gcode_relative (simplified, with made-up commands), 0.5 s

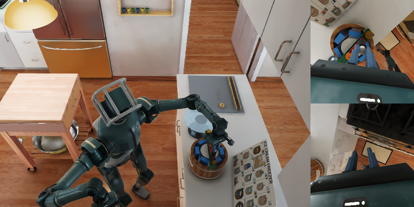R 389 -380 350, 42 0 -91, -32 -94 -15, 28. L 554 260 310, 10 -4 -99, -35 -94 0, 18. Base. Camera 775 -542 1507, -44 52 -73, 77 64 0

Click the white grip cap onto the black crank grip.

T2 G91 G1 X-0.1 Y-0.4 Z-0.3 A0.0 B0.0 C0.0 S34.3
